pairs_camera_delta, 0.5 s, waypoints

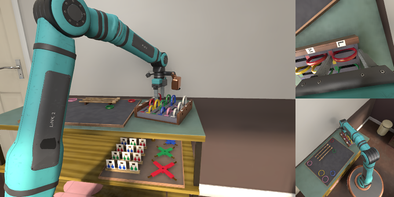R 71 -4 980, 3 96 27, 46 -25 85, 80. Camera 314, -3 -96 -27

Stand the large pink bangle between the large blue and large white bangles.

position x=-26 y=-52 z=-19 rotation rx=+0.1 ry=+0.1 rz=+0.0 grip=+3
